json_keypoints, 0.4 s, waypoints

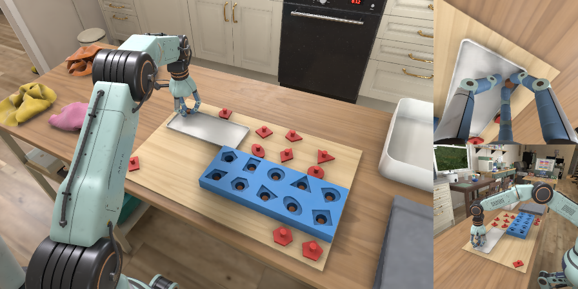R 582 222 833, 0 0 -100, 100 -2 0, 18, tips 0 -16 146, 15 8 147, -15 8 147. Base. Camera -78 -353 1526, 57 40 -71, 50 -86 -8
{"arm": {"points": [582.3, 221.8, 952.8, 563.2, 222.5, 832.8, 601.4, 221.7, 832.7], "thumb": [0.0, -16.4, 146.4], "index": [15.4, 8.3, 146.9], "middle": [-15.3, 8.4, 146.6]}, "base": [0.0, 0.0, 0.000]}

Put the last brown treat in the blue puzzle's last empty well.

{"arm": {"points": [549.1, 161.6, 979.4, 531.0, 157.4, 859.4, 567.6, 164.5, 859.4], "thumb": [0.0, -16.5, 146.4], "index": [14.8, 8.0, 146.6], "middle": [-14.4, 8.0, 145.6]}, "base": [-0.1, -0.1, 0.000]}
